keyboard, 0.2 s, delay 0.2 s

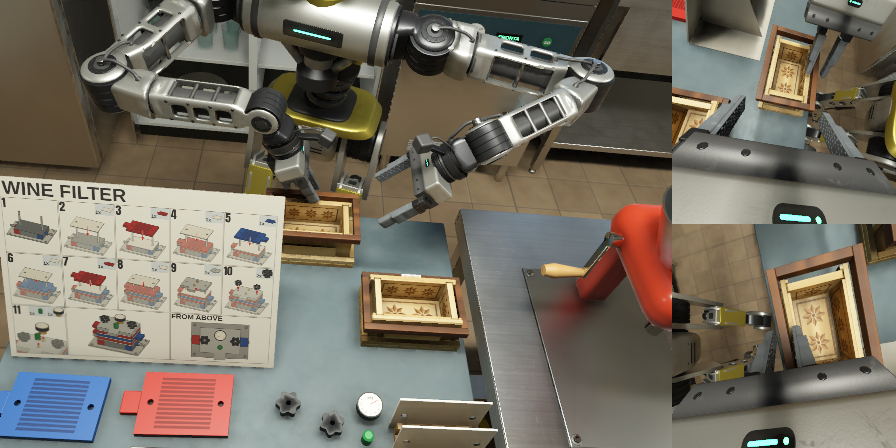R 46 789 758, 45 89 1, 1 1 -100, 24. L 174 728 697, -69 72 0, 0 0 100, 102. Base. Camera 883, 9 76 65, 99 -12 0

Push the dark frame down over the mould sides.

R> r3
